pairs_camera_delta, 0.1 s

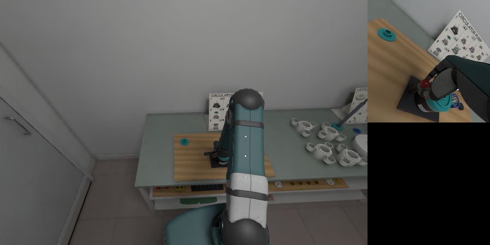R 204 199 1007, 0 69 73, 15 -72 68, 15, tips 16 25 125, 15 66 126, 6 45 76. Camera 1739, 0 -68 -73

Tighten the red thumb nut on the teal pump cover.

position x=+0 y=+0 z=+0 rotation rx=+0.0 ry=+0.0 rz=+0.0 grip=+1 thumb thumb_x=-11 thumb_y=+1 thumb_z=+0 index index_x=+10 index_y=-1 index_z=+0 middle middle_x=+0 middle_y=+0 middle_z=-1
